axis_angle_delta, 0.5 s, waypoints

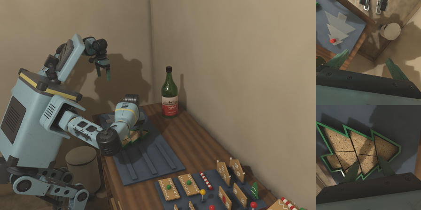R 379 -415 39, 0 0 -100, 94 -34 0, 59. L 467 20 245, 0 0 -100, 0 100 0, 110. Base. Camera -364 -1526 855, 57 69 -43, 76 -65 -3

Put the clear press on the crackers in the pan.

right position: 2.0 3.4 5.1; rotation: -0.54 -0.05 0.84 0.9; gripper: 4.6
left position: 0.0 0.0 0.0
base: -0.1 0.0 0.0
